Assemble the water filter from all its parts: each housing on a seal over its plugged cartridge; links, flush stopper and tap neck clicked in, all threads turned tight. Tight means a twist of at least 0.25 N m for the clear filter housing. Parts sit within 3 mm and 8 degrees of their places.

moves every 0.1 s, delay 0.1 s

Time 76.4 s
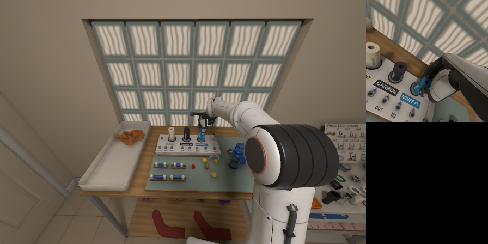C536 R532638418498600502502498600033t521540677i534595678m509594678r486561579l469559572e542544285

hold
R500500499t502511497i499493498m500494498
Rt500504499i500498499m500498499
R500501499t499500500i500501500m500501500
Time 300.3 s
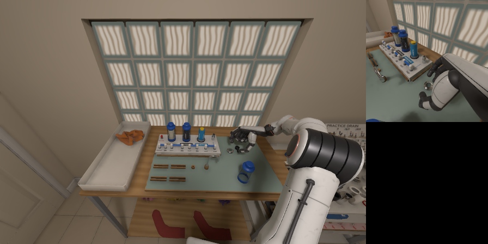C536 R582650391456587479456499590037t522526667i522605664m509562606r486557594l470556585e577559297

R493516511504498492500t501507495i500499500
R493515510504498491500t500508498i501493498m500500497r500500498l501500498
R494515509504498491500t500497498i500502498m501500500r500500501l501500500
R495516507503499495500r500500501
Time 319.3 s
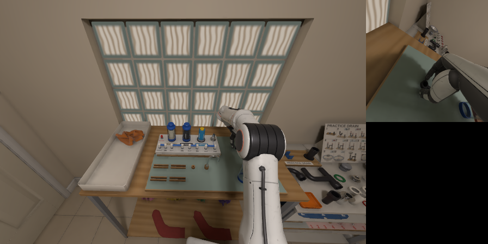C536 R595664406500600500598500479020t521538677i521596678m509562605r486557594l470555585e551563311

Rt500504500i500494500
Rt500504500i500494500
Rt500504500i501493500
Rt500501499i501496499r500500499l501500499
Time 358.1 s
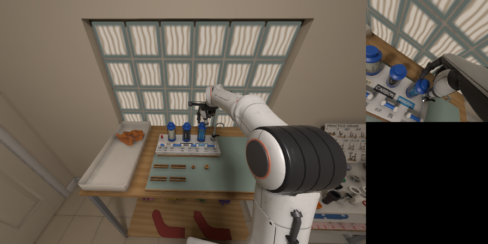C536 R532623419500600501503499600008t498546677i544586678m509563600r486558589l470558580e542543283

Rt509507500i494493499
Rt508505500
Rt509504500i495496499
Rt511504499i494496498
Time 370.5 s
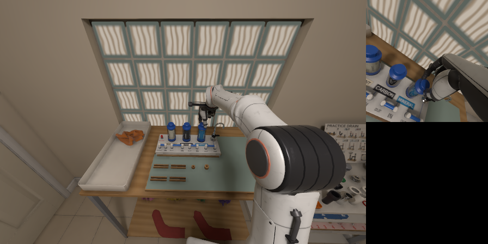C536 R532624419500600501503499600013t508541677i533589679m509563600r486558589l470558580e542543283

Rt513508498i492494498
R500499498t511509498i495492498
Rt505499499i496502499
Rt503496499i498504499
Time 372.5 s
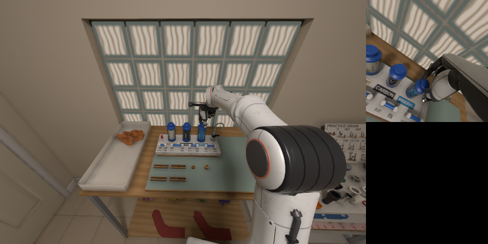C536 R532624419500600501503499600015t510541677i531590679m509563600r486558589l470558580e542543283

Rt512508498i493492498
Rt506500499i495501499
Rt503497500i498503500
Rt502496500i500504500
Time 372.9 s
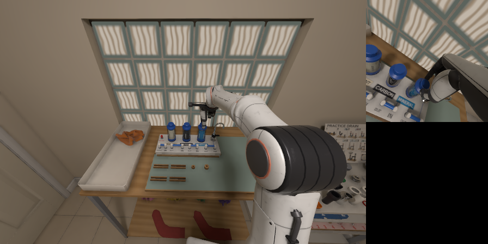C536 R532624419500600501503499600018t519538677i521593679m509563600r486558589l470558580e542543283

Rt497497500i504503500
Rt488500500i512500500
R501500499t480506500i518494500
Rt480510500i518490500
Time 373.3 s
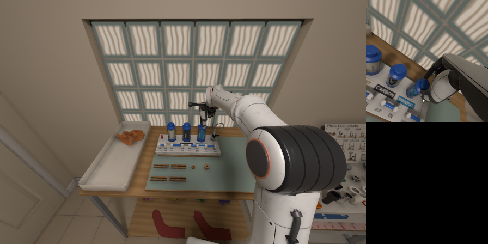C536 R532624419500600501503499600023t513535677i529596679m509563600r486558589l470558580e542543283

Rt489511499i511490499
Rt499511499i502491499
Rt506511499i496490498
Rt507509500i494491498
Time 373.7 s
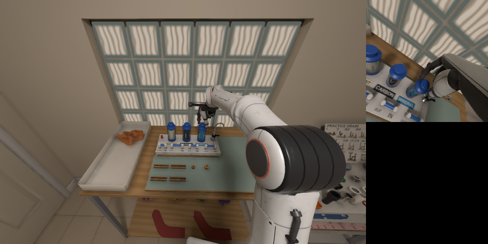C536 R532624419500600501503499600005t499547677i543584678m509563600r486558589l470558580e542543283

Rt508505500i495494498
Rt509504500i495496499
Rt511503499i494497498
Rt512503499i492497498
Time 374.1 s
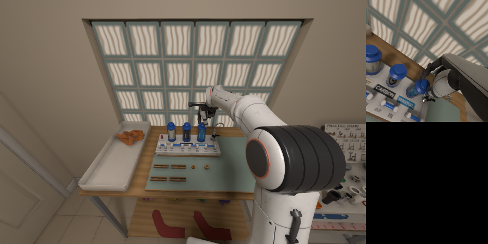C536 R532624419500600501503499600006t501546677i539584679m509563600r486558589l470558580e542543283

Rt514503499i491497498
Rt514504499i490496498
Rt515506499i491495498
Rt513508498i492493498
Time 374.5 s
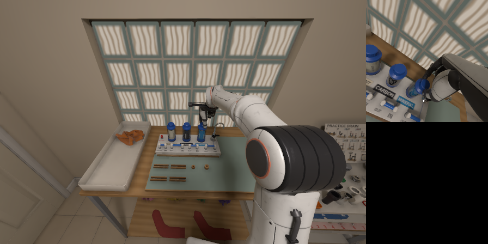C536 R532624419500600501503499600016t511540677i529591679m509563600r486558589l470558580e542543283

Rt511509498
Rt505499499i497502499
Rt503496500i499504500
Rt499496500i501504500
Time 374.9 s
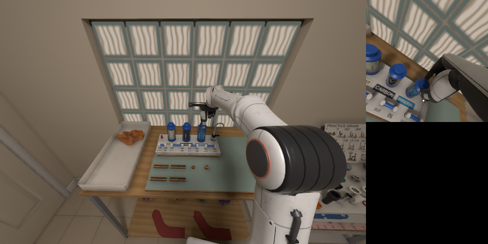C536 R532624419500600501503499600020t520538677i522594679m510563600r486558589l470558580e542543283

Rt492498500i508501500
Rt483504500i516497500
Rt480509500i520491500
Rt485511500i515490500
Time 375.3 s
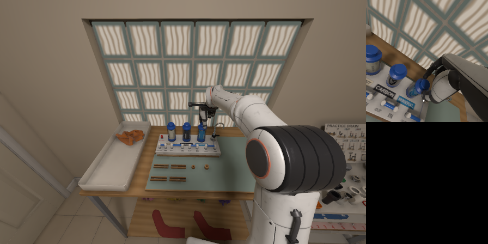C536 R532624419500600501503499600021t509537677i534594679m509563600r486558589l470558580e542543283

Rt494511499i505490499
Rt503511499i497490498
Rt508510499i494490498
Rt509506500i495494499
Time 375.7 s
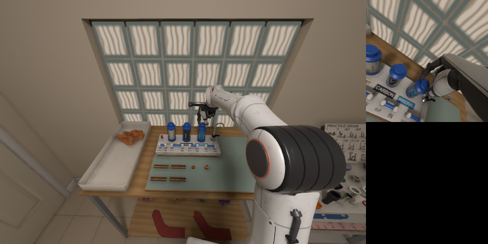C536 R532624419500600501503499600004t499548677i542583678m509563600r486558589l470558580e542543283

Rt509504500i495495499
Rt510503500i494496498
Rt511503500i493497498
Rt513504499i491497498
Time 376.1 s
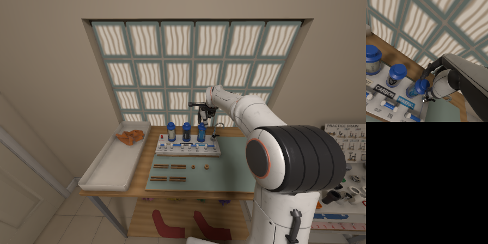C536 R532624419500600501503499600008t503545677i538585679m509563600r486558589l470558580e542543283

Rt514504499i490497498
Rt515505498i491495498
Rt514507498i492493498
Rt512509498i494492498
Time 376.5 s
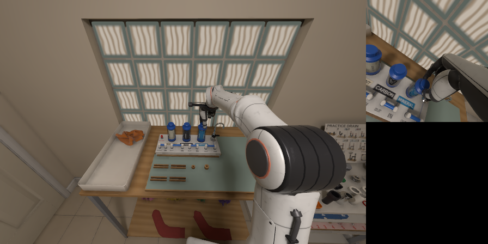C536 R532624419500600501503499600017t514539677i527591679m509563600r486558589l470558580e542543283

Rt506500499i495501499
Rt503497499i498504499
Rt502496499i500504499
R500499499t495498500i505503500
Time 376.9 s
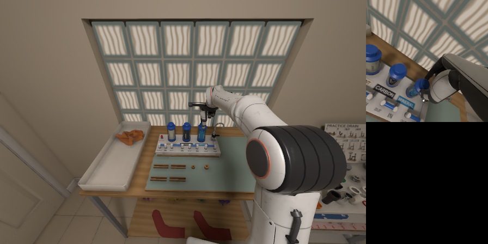C536 R532624419500600501503499600021t520536677i521595678m510563600r486558589l470558580e542543283

Rt486501500i513499500
Rt480507500i519493500
Rt482511500i518490500
Rt490511500i509490500
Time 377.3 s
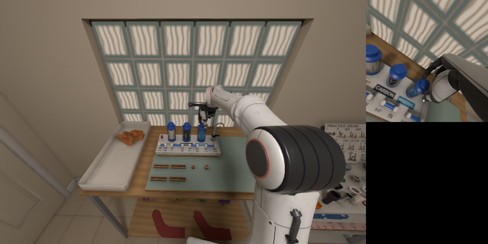C536 R532624419500600501503499600018t504538677i538592679m509563600r486558589l470558580e542543283

Rt500511500i500490499
Rt507510499i495490498
Rt509507500i494493498
Rt509505500
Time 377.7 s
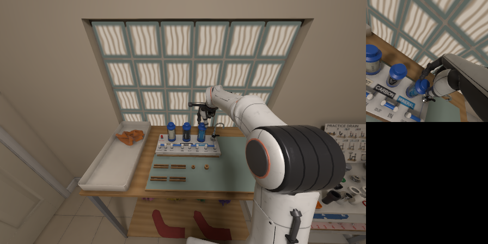C536 R532625419500600501503499600004t499548677i542583678m509563600r486558589l470558580e542543283

Rt510504500i495496498
Rt511504499i494496498
Rt513503499i492497498
Rt514504499i490497498
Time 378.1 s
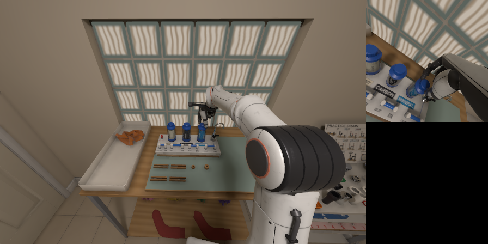C536 R532625419500600501503499600009t504544677i538586679m509563600r486558589l470558580e542543283

Rt515505499i490496498
Rt514507498i491494498
Rt512508498i493493498
Rt507500500i495501500
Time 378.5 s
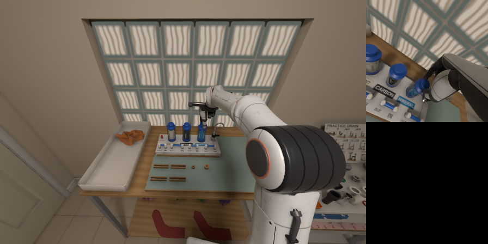C536 R532625419500600501503499600017t514539677i527592679m509563600r486558589l470558580e542543283

Rt504498500i497503500
Rt503496500i499505500
Rt499497500i502503500
Rt490499500i510501500
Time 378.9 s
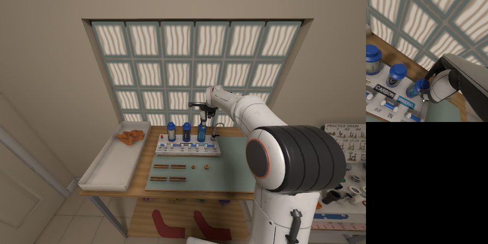C536 R532624419500600501503499600022t521536677i521596679m510563600r486558589l470558580e542543283

Rt481505500i517495500
Rt479510500i519490500
Rt487511499i513490499
Rt497511499i503490499
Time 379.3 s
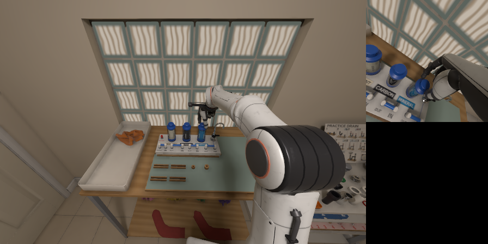C536 R532624419500600501503499600015t500540678i541590679m509563600r486558589l470558580e542543283

Rt505511499i496491498
Rt508509499i494490498
Rt509506500i496494499
Rt509504500i496495499
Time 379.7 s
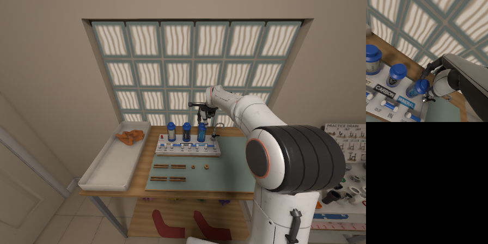C536 R532624419500600501503499600004t500548677i541583678m509563600r486558589l470558580e542543283

Rt510503500i494497498
Rt512503499i492497498
Rt514503499i491497498
Rt515504499i490496498
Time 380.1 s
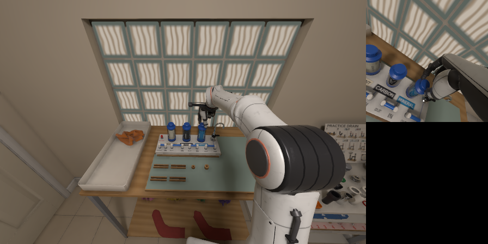C536 R532624419500600501503499600011t505543677i536587679m509563600r486558589l470558580e542543283

Rt515506499i491495498
R500499498t514508498i492493498
Rt511509498i494492498
Rt506499499i496501499
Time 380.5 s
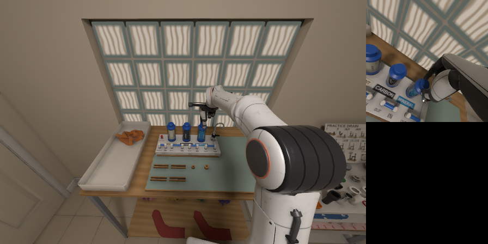C536 R532625419500600501503499600018t517539678i524592679m509563600r486558589l470558580e542543283

Rt503496499i499504499
Rt501496500i501504500
Rt494498500i507502500
R501499499t484503500i514498500
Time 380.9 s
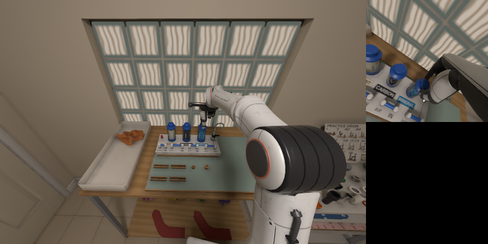C536 R532625419500600501503499600024t521535677i522596679m510563600r486558589l470558580e542543283

Rt479509500i519492500
Rt482511500i516490500
Rt493510500i508490500
Rt503510500i499490499
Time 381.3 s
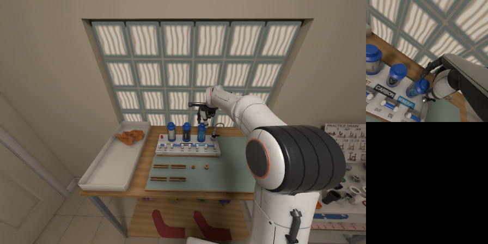C536 R532625419500600501503499600012t498543677i543588679m509563600r486558589l470558580e542543283

Rt508510499i494490498
Rt508506500
Rt508505499i495495498
Rt509504500i494496498
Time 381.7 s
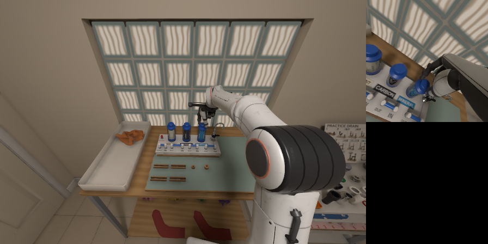C536 R532625419500600501503499600004t500547677i541583679m509563600r486558589l470558580e542543283

Rt511503499i493497498
Rt513503499i492497498
Rt514504499i491497498
Rt514505499i490495498
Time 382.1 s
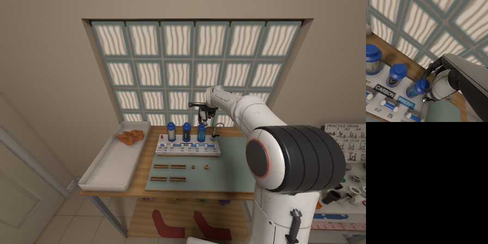C536 R532625419500600501503499600011t505543677i536588679m509563600r486558589l470558580e542543283

Rt514507498i491494498
Rt512508498i493492498
Rt507500499i495501499
Rt505497500i497503500
